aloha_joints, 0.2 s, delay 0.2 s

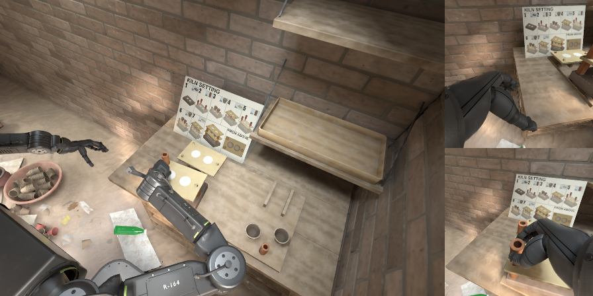R joints 78 49 -80 130 47 -59 101, 467 -26 186, 0 59 -80, 100 0 0, 20, tips 14 25 104, 18 57 105, 4 58 105, -10 52 102, -23 54 92. L joints 77 90 -95 131 61 -31 78, 435 251 121, 6 -60 -79, -98 -19 7, 75, tips 13 5 105, 18 -83 105, 3 -83 105, -11 -84 103, -23 -81 90. Torso joints 659. Base. Camera 171 -450 897, 58 28 -77, 49 -87 5
[1.352, 1.573, -1.650, 2.289, 1.064, -0.547, 1.365, 0.93, 0.013, 0.005, 0.105, 0.018, -0.083, 0.105, 0.003, -0.083, 0.105, -0.011, -0.084, 0.103, -0.023, -0.081, 0.090, 1.354, 0.854, -1.402, 2.265, 0.827, -1.032, 1.762, 0.25, 0.014, 0.025, 0.104, 0.018, 0.057, 0.105, 0.004, 0.058, 0.105, -0.010, 0.052, 0.102, -0.023, 0.054, 0.092, 0.659, 0.000, 0.000, 0.000]

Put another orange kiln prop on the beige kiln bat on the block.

[1.351, 1.573, -1.650, 2.289, 1.065, -0.546, 1.365, 0.93, 0.012, 0.004, 0.105, 0.018, -0.083, 0.105, 0.004, -0.083, 0.105, -0.011, -0.084, 0.102, -0.024, -0.083, 0.088, 1.345, 0.846, -1.404, 2.264, 0.810, -1.031, 1.770, 0.07, 0.014, 0.035, 0.101, 0.017, 0.051, 0.104, 0.003, 0.054, 0.104, -0.010, 0.052, 0.102, -0.023, 0.055, 0.092, 0.659, 0.000, 0.000, 0.000]
